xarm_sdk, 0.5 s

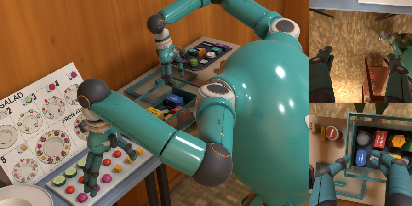R 383 -8 142, -22 -10 -97, -17 98 -7, 51, tips 0 -35 146, 12 34 147, -12 34 147. L 104 577 254, 0 0 -100, -1 -100 0, 126, tips 0 75 145, 12 -74 147, -12 -74 147. Base. Camera -556 1028 960, 60 -58 -55, -74 -66 -12
right.set_servo_cartesian([383.0, -8.2, 142.5, -176.0, -13.5, -171.3])
right.set_gripper_position(346)
right.move_thumb(0.0, -34.6, 145.6)
right.move_index(11.5, 33.8, 146.7)
right.move_middle(-11.5, 33.8, 147.1)
left.set_servo_cartesian([104.5, 577.3, 253.6, 179.7, 0.2, -0.5])
left.set_gripper_position(850)
left.move_thumb(0.0, 75.1, 145.4)
left.move_index(11.5, -74.1, 146.5)
left.move_middle(-11.5, -74.1, 146.5)
base.move(0.0, 0.0, 0.0)

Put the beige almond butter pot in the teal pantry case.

right.set_servo_cartesian([355.5, -128.7, 144.7, -177.1, -13.9, -163.0])
right.set_gripper_position(344)
right.move_thumb(0.0, -34.8, 145.7)
right.move_index(11.5, 33.5, 146.6)
right.move_middle(-11.5, 33.5, 147.0)
left.set_servo_cartesian([104.6, 577.2, 253.7, 179.8, 0.3, -0.5])
base.move(0.0, -0.1, 0.0)
